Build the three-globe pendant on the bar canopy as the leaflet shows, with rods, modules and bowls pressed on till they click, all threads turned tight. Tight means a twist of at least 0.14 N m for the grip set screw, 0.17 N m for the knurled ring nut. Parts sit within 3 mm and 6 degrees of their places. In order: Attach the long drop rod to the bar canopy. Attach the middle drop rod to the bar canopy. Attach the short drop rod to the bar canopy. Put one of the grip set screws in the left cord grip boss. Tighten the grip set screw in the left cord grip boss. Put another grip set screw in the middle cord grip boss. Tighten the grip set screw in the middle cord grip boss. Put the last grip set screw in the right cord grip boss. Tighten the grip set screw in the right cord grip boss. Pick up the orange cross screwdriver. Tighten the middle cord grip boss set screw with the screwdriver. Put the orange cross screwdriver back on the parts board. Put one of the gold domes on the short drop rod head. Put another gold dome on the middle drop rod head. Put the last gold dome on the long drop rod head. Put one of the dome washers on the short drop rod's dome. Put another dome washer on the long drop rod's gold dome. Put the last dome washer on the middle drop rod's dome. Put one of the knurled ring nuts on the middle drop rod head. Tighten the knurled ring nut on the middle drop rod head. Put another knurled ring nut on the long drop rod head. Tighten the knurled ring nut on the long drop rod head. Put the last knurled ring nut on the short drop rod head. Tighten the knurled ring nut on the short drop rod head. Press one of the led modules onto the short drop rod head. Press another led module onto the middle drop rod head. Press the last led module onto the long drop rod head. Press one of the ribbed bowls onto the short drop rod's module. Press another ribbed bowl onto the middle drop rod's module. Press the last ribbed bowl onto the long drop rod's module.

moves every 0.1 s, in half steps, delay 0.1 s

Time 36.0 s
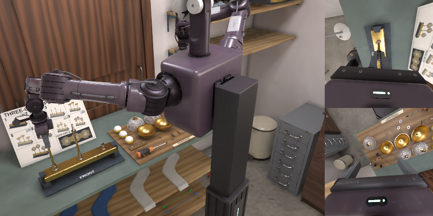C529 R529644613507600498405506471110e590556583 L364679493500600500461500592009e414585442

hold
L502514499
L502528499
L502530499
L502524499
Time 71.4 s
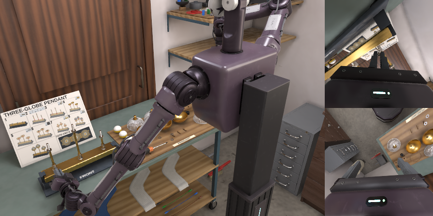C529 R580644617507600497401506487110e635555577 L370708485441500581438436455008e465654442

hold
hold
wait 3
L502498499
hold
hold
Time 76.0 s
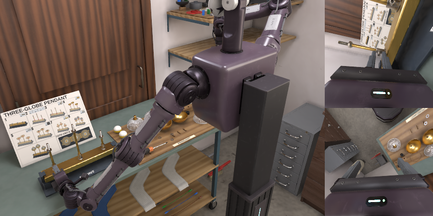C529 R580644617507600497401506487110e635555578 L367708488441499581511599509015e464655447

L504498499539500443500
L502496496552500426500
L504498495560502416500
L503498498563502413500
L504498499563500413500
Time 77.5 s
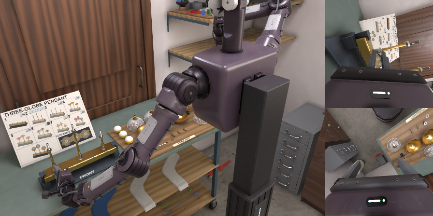C529 R580644617507600497401506487110e635555578 L367708487441499581520403513015e470653430

L502496499555500423500
L502496499545500437485
L502498499526500464500
hold
hold
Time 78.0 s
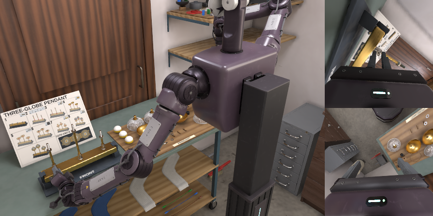C529 R580644617507600497401506487110e635555578 L367708487440499580458415468011e472655430

L502496499496502505500
L502496499478500529500
L502496499459500558500
L502496499447500575500
L502498499440500584500
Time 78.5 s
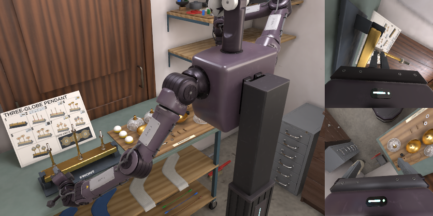C529 R580644617507600497401506487110e635555578 L368708487441500581478404484008e471654429

L502498499437500587500
L502498499437498587500
L502498499437498587500
L502498499437500587500
L502498499437500587500
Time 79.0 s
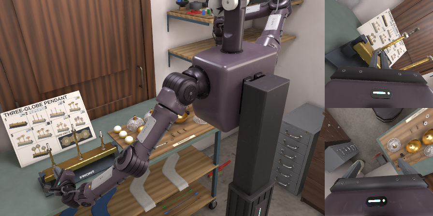C529 R580644617507600497401506487110e635555578 L368708487441500580561435545008e468652431

L502498499437500587500e491502515
L502498499437500587500
L502498499437500587500
L502498499437500587500
L500498500439500585500
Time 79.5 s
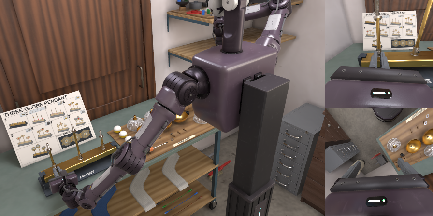C529 R580644617507600497401506487110e635555578 L368708487441500581578523558008e466652434

L500498500437500587500
L499498498439500585500
L499498498445500577500
L499498498454498566510
L499498498473498539507
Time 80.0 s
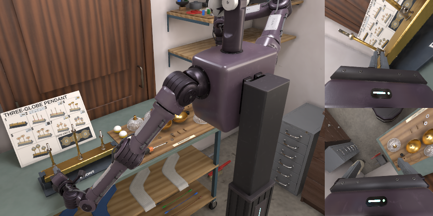C529 R580644617507600497401506487110e635555577 L368708487441500581527594520008e464654443

hold
L502498499
L504498499506500494500
L504498499521500470500e498496482
L503498501541500442500
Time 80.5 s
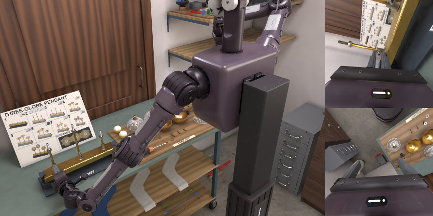C529 R580644617507600497401506487110e635555577 L367708487441499581512599509015e465655446

L503498498554500426500
L502498499561500417500
L502498499563500413500
L504498499563500413500
L503498498563500413500
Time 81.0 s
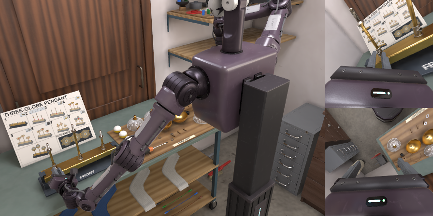C529 R580644617507600497401506487110e635556577 L367708487441499580569552551015e465653437

L502498499563502413500
L503498501563502413500
L503498501563500413500
L503498498562500412500
L503498498562500412500
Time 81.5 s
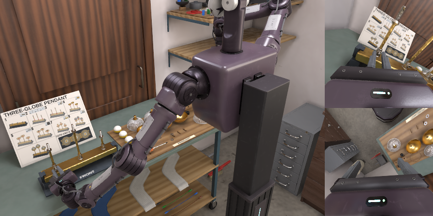C529 R580644617507600497401506487110e635556577 L367708487441499581571453552015e467652432

L502496499563500413500
L503498501563500413500
L503498501563500413500
L502498499561500415500
L502498499555502423500
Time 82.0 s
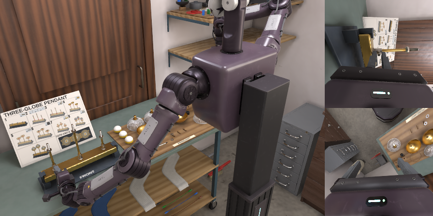C529 R580644617507600497401506487110e635556577 L367708487441499580502400501015e470654429

L503496498545502437500
L503498498526500464500
L503498501
L503498501
hold
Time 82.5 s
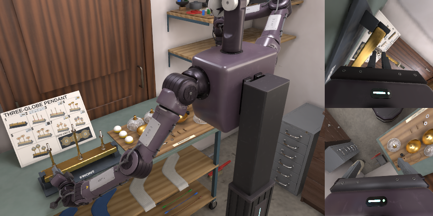C529 R580644617507600497401506487110e635555577 L367708487441499581458415468015e472655429

L502498499500500500485
hold
hold
hold
hold
hold
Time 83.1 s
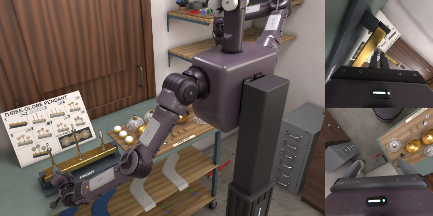C529 R580644617507600497401506487110e635556577 L367708487441499581458415468008e471655429

L502496499496500505500
L502496499478500529500
L502496499459500558500
L502498499447500575500
L502498499439500583500
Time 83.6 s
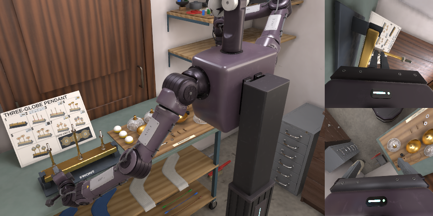C529 R580644617507600497401506487110e635556577 L367708487441499581486402489008e471654429

L502498499439498585500
L502498499438500588500
L502498499435500588500
L502498499437500587500
L502498499437500587500e493500512
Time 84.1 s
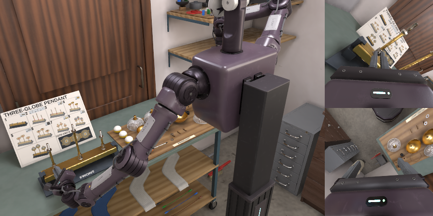C529 R580644617507600497401506487110e635556577 L367708487441500581561435545008e468652430

L502498499437500587500
L502498499438500588500
L502498499438500588500
L502498499437498587500
L502498499437498587500
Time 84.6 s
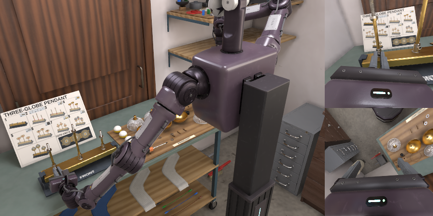C529 R580644617507600497401506487110e635555578 L367708488441500581576532556008e466652435

L501498497437500587500
L501498497439500585500
L501498497443500578500
L501498497453498564510
L501498497474498536507
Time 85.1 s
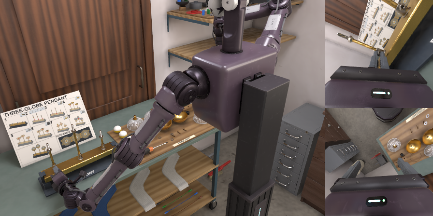C529 R580644617507600497401506487110e635555577 L368708488441500581521597515008e464654443

L501498497493500512500
hold
hold
hold
L503498501504500495500
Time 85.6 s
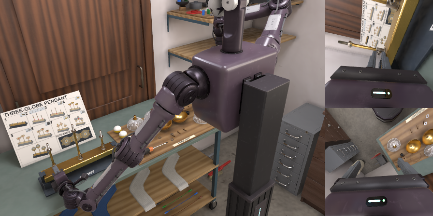C529 R580644617507600497401506487110e635555577 L367708487441499581511599508015e464655446

L503498501521500470500
L503496501539500443500
L503496498553500427500
L503498498561500417500
L503498498563500413500
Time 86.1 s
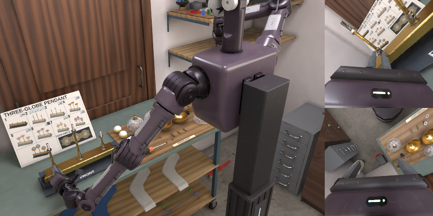C529 R580644617507600497401506487110e635555577 L367708487441500581552576539015e464654441

L503498501563500413500
L502498499563500413500
L502498499563500413500
L504496499563500413500
L504496499563500413500
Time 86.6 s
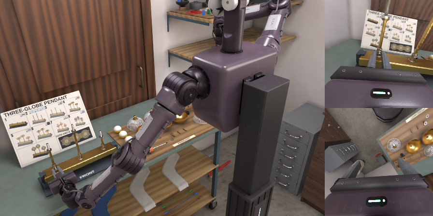C529 R580644617507600497401506487110e635555578 L367708487441499580579482558015e466652434

L502498499562502412500
L502498499562502412500
L502498499563500413500
L504498499563500413500
L503498501563500413500
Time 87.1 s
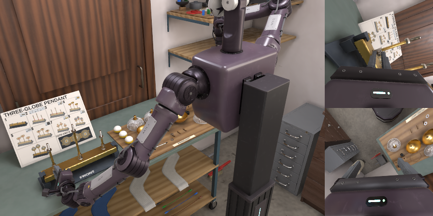C529 R580644617507600497401506487110e635555578 L367708487441499581519403513015e470653429

L502498499561500415500
L502498499555500423500
L502496499547500436485
L503498501525500462500
L504498499507500488500
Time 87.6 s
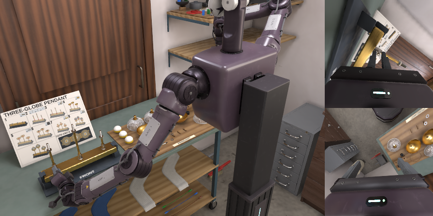C529 R580644617507600497401506487110e635555578 L367708487440499580460414469015e471654430

hold
hold
hold
L503498498496500505500
L503498498479500530500
L503498498461500557500
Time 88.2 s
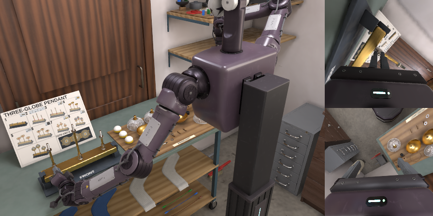C529 R580644617507600497401506487110e635555577 L367708488440500580459414470008e472654429

L503498498446500574500
L502498499439500583500
L502498499437500587500
L502498499437500587500
L502498499437500587500
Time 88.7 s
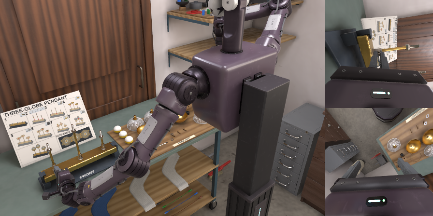C529 R580644617507600497401506487110e635555577 L367708488441500580526405519008e469653429

L502498499437500587500
L501498497437500587500
L501498497437500587500e491500515
L501498497437500587500
L502498499438500588500
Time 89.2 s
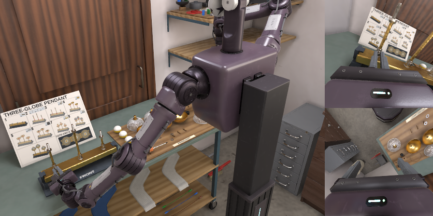C529 R580644617507600497401506487110e635555577 L367708488441500581579481558008e466652433

L502498499438500588500
L502498499437498587500
L501498497437498587500
L501498497439500585500
L501498497443500578500
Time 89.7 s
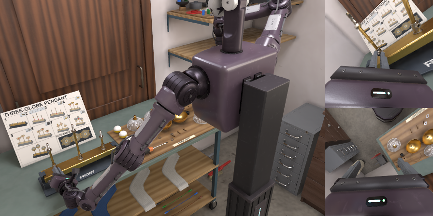C529 R580644617507600497401506487110e635555577 L367708488441500581547582534008e464654443

L502498499453498564510
L502498499474498536507
hold
hold
L501498497500500500500
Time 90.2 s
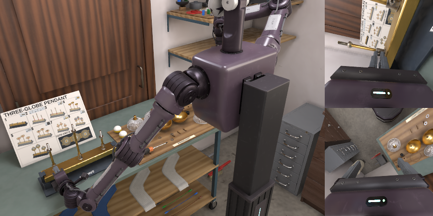C529 R580644617507600497401506487110e635555577 L367708488441500580511599508009e464655446

L503498498
L504498499504500495500
L503498501522500471500
L503496501542500444500
L502496499554500426500
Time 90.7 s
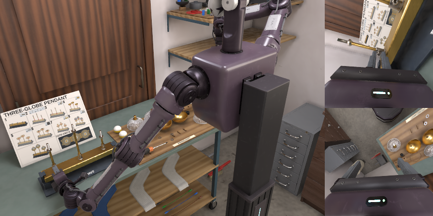C529 R580644617507600497401506487110e635555577 L367708488441499580526595520015e464654444

L503498498561500417500
L503498498563500413500
L502498499563502413500
L503496501563502413500
L503496501562500412500
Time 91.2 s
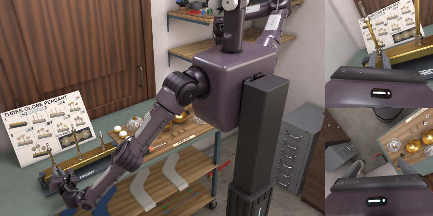C529 R580644617507600497401506487110e635555577 L367708488441499581578523558015e465652436

L503498498563500413500
L503498498563500413500
L502498499563500413500
L502498499563500413500
L503498501563500413500
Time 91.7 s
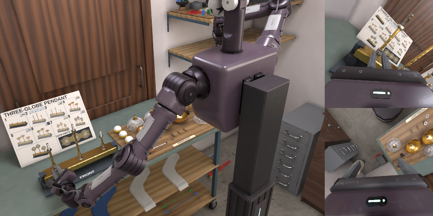C529 R580644617507600497401506487110e635555578 L367708487441499580561435545015e468652431

L503498501563502413500
L503498498563502413500
L502498499561500415500
L503498501554500422500
L503496498544500436500
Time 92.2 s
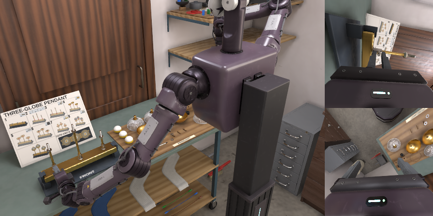C529 R580644617507600497401506487110e635555578 L367708488441499581486402489015e470654430

L503496498526500464500
L502498499
hold
hold
L502498499498500501485
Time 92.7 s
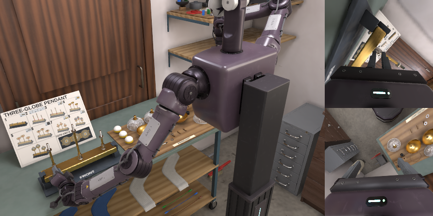C529 R580644617507600497401506487110e635555578 L367708488441500580458415469015e471654430

hold
hold
hold
hold
hold
L502496499498500504500
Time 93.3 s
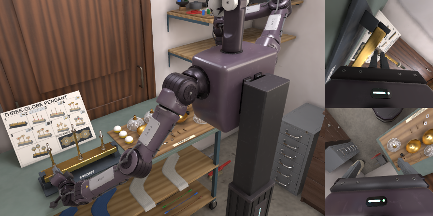C529 R580644617507600497401506487110e635555577 L367709488441500580458415469008e471654429

L502496499481500529500
L502496499459500558500
L502496499447500575500
L503498501440500584500
L503498501439500585500
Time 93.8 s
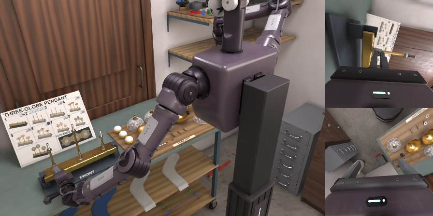C529 R580644617507600497401506487110e635555578 L367708488441500581511401507008e470653430

L502498499439500585500
L502498499437500587500
L502498499435498588500
L502498499437498587500e493500512
L502498499437500587500
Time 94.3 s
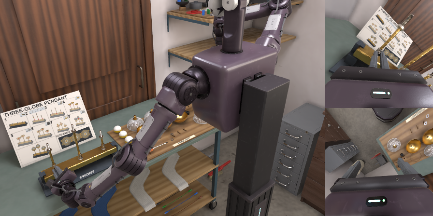C529 R580644617507600497401506487110e635555578 L367708488441500580571452552008e467652432

L502500499437500587500
L502500499437500587500
L502500499437500587500
L502500499437500587500
L501500497437500587500
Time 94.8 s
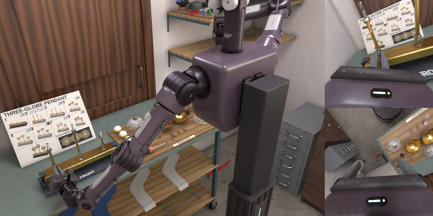C529 R580644617507600497401506487110e635555578 L367708488441500581565560547008e465653439

L499498498439498585500
L499498498443498578500
L499498498453500564510e498504516
L499498498474500536507
L501498497493498512500
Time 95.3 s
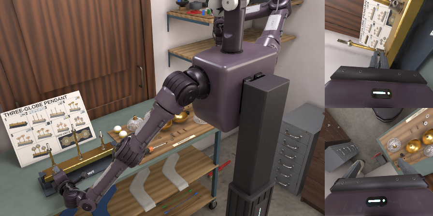C529 R580644617507600496401506487110e635556577 L367708488441500581513599510008e464655446

hold
L502498499503500493500
L502498499521500470500
L502498499542500444500
L504498499554500426500
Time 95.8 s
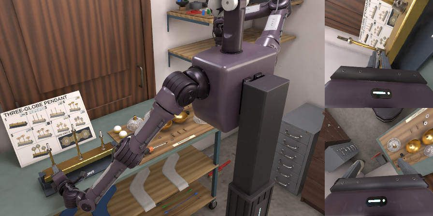C529 R580644617507600497401506487110e635556577 L367708488441499581532592524015e464654443

L504498499561500417500
L503498498563500413500
L503498501563502413500
L502496499563502413500
L503496501562500412500
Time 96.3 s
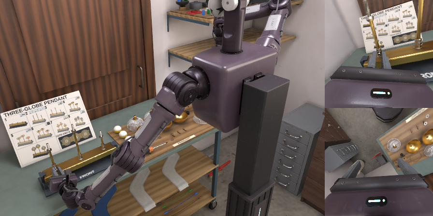C529 R580644617507600497401506487110e635556577 L367708488441499581580513559015e466653435

L503498501562500412500
L503498498563500413500
L503498498563500413500
L502498499563500413500
L503498501563500413500
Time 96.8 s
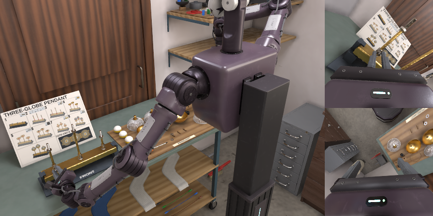C529 R580644617507600497401506487110e635556577 L367708488441499581549421536015e468653430

L503498501563500413500
L502498499563500413500
L503498498561500415500
L504498499555502423500
L502496499545502437485
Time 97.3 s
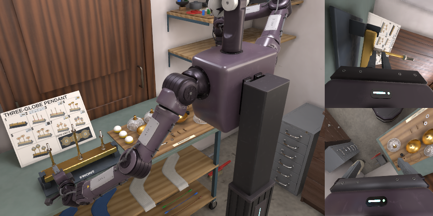C529 R580644617507600497401506487110e635556577 L367709488441499580479404484015e471654429

L502496499526500464500
hold
hold
L502498499
L502498499500500500500
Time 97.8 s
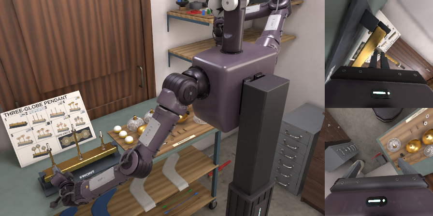C529 R580644617507600497401506487110e635556577 L367708488441499580458415468008e471655430

L502498499496500505500
L502498499478500529500
L502498499458500556500
L502498499446500574500
L502498499439500583500
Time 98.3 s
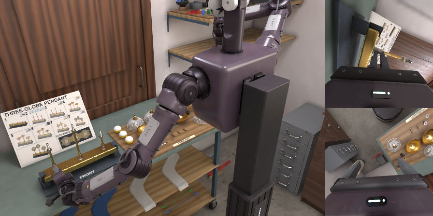C529 R580644617507600497401506487110e635556577 L367708488441500581494400495008e470654429

L502498499439500585500
L502498499438500588500
L502498499438500588500
L502498499437500587500
L502498499437498587500
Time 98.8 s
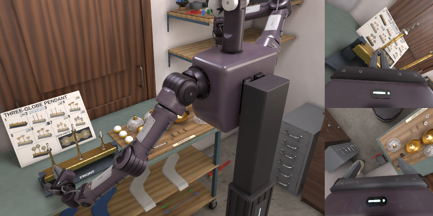C529 R580644617507600497401506487110e635556577 L367708488441499581561434544008e468653431

L500498500437498587500e493500514
L500498500437500587500
L502498499437500587500
L502498499438500588500
L500498500438500588500
